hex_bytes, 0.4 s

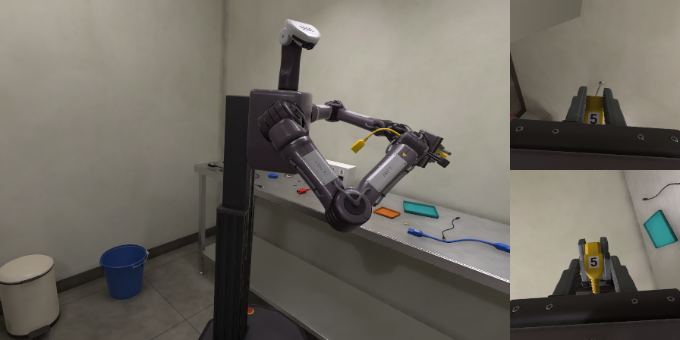R 646 176 1015, 78 21 59, -33 94 9, 42. L 683 187 1023, 42 22 -88, 32 -94 -9, 22. Base. Camera 506, 1 26 97, 100 -6 0

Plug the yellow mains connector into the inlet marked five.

8027FB807800800800FB5800800800800800800FFB800800800
